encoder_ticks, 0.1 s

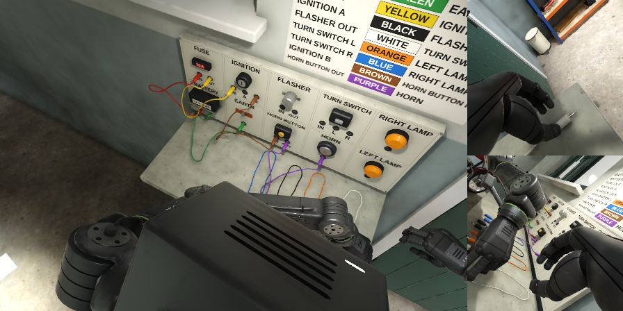R joints 43 83 -66 107 155 -38 -100, 444 -261 172, 27 43 -86, 25 83 49, 22, tips 13 22 104, 20 56 105, 5 57 105, -8 34 56, -18 33 50. L joints 42 2 -71 84 52 -62 -19, 393 -176 42, 0 0 -100, -5 100 0, 22, tips 13 -22 105, 20 -56 106, 5 -57 105, -8 -34 56, -18 -33 50. Torso joints 766. Base. Camera 75 -8 868, 47 26 -84, 48 -88 -1
2542,2987,1292,3267,3809,1615,907,22,13,22,104,20,56,105,5,57,105,-8,34,56,-18,33,50,2529,2065,1245,3003,2636,1344,1832,22,13,-22,105,20,-56,106,5,-57,105,-8,-34,56,-18,-33,50,766,0,0,2048

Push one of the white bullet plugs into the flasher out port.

2542,2987,1292,3266,3809,1614,907,22,13,22,104,20,56,105,5,56,105,-8,34,55,-18,33,50,2503,2064,1234,2985,2603,1375,1846,22,13,-22,105,20,-56,106,5,-57,105,-8,-34,56,-18,-33,50,766,0,0,2048
